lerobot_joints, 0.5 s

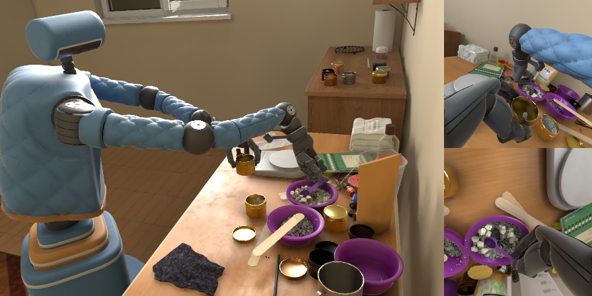R joints 92 32 -72 46 38 -82 -65, 738 -509 81, 5 -94 -34, 34 34 -88, 0, tips 17 40 123, 24 54 124, 6 53 124, -14 42 56. L joints 88 -15 -88 61 41 -27 103, 580 -332 105, -19 -81 -55, -97 23 0, 52, tips 17 -10 124, 27 -80 124, 6 -78 124, -14 -43 57. Torso joints 156. Camera 119 -1286 667, 34 84 -43, 91 -41 -9
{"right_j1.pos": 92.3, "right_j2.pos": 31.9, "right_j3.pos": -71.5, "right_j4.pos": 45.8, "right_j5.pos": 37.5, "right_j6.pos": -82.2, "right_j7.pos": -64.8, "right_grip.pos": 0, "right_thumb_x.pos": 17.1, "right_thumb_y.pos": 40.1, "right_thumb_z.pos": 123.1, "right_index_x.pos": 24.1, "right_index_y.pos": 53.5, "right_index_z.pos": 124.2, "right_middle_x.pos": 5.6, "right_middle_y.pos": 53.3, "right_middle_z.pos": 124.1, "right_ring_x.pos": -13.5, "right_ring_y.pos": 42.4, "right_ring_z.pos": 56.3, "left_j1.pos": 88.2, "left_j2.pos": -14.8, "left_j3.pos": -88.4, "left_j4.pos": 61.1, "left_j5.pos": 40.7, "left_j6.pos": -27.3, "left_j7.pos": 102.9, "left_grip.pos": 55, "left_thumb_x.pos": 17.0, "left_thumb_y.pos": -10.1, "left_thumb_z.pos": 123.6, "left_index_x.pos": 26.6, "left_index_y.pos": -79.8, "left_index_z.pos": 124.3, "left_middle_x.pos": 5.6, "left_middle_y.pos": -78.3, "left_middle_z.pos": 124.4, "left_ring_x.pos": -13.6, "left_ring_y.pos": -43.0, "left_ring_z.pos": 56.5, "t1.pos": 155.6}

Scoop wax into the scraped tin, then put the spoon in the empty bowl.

{"right_j1.pos": 94.0, "right_j2.pos": 31.2, "right_j3.pos": -75.4, "right_j4.pos": 50.5, "right_j5.pos": 36.3, "right_j6.pos": -87.2, "right_j7.pos": -76.9, "right_grip.pos": 0, "right_thumb_x.pos": 19.7, "right_thumb_y.pos": 57.0, "right_thumb_z.pos": 116.2, "right_index_x.pos": 23.1, "right_index_y.pos": 42.9, "right_index_z.pos": 120.3, "right_middle_x.pos": 5.6, "right_middle_y.pos": 47.1, "right_middle_z.pos": 121.0, "right_ring_x.pos": -13.4, "right_ring_y.pos": 42.4, "right_ring_z.pos": 56.2, "left_j1.pos": 88.2, "left_j2.pos": -14.8, "left_j3.pos": -88.4, "left_j4.pos": 61.1, "left_j5.pos": 40.7, "left_j6.pos": -27.3, "left_j7.pos": 102.9, "left_grip.pos": 39, "left_thumb_x.pos": 17.7, "left_thumb_y.pos": -24.0, "left_thumb_z.pos": 122.6, "left_index_x.pos": 26.6, "left_index_y.pos": -72.2, "left_index_z.pos": 123.9, "left_middle_x.pos": 4.6, "left_middle_y.pos": -73.2, "left_middle_z.pos": 123.4, "left_ring_x.pos": -13.5, "left_ring_y.pos": -43.1, "left_ring_z.pos": 56.5, "t1.pos": 155.6}
